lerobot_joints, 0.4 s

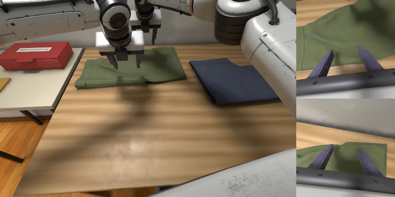R joints 103 6 -118 34 -80 63 -140, 761 -178 853, 49 -10 -87, -20 -98 1, 76. L joints 103 5 -96 81 76 -75 68, 577 -58 861, 49 -10 -86, -19 -98 0, 76. Torso joints 196. Base. Head -16 50. Camera 144 -21 1161, 62 -18 -77, -27 -96 0
{"right_j1.pos": 103.4, "right_j2.pos": 6.2, "right_j3.pos": -117.9, "right_j4.pos": 34.2, "right_j5.pos": -79.8, "right_j6.pos": 63.4, "right_j7.pos": -139.7, "right_grip.pos": 59, "left_j1.pos": 103.4, "left_j2.pos": 5.5, "left_j3.pos": -95.6, "left_j4.pos": 81.2, "left_j5.pos": 76.1, "left_j6.pos": -75.3, "left_j7.pos": 67.7, "left_grip.pos": 59, "t1.pos": 196.1, "forward.pos": 0.0, "left.pos": 0.0, "turn_left.pos": 0.0, "pan.pos": -15.9, "tilt.pos": 49.9}

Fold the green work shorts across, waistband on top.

{"right_j1.pos": 101.5, "right_j2.pos": 2.4, "right_j3.pos": -117.6, "right_j4.pos": 29.5, "right_j5.pos": -79.9, "right_j6.pos": 63.5, "right_j7.pos": -140.2, "right_grip.pos": 59, "left_j1.pos": 102.4, "left_j2.pos": -0.5, "left_j3.pos": -95.4, "left_j4.pos": 79.4, "left_j5.pos": 74.7, "left_j6.pos": -76.3, "left_j7.pos": 71.9, "left_grip.pos": 59, "t1.pos": 196.1, "forward.pos": -0.1, "left.pos": 0.0, "turn_left.pos": 0.0, "pan.pos": -15.9, "tilt.pos": 49.9}
